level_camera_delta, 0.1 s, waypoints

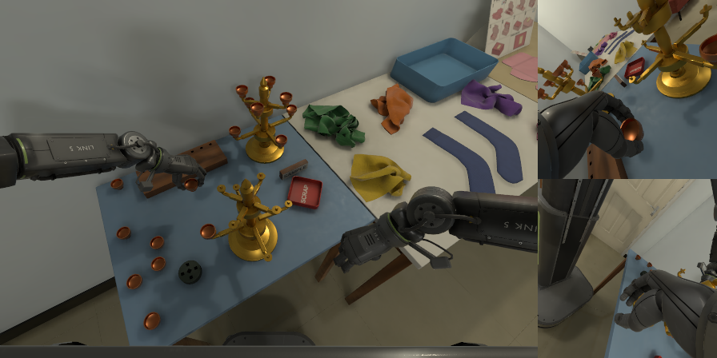R 181 549 167, 0 100 0, -97 0 -26, 20, tips 13 23 105, 20 56 105, 5 56 106, -8 34 55, -18 33 50. L -219 595 406, -1 100 0, -91 0 -40, 32, tips 13 -14 104, 20 -58 105, 6 -59 105, -9 -35 48, -18 -35 43. Base. Head 0 54. Camera 731, 0 81 58, 100 0 0

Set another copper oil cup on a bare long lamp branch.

R500500500500500500501t499499500i500500500m500500500r500500500l500500500 L584458499500511500486t500489498i500504499m500507498r500500500l501501501 B499500500 E505499
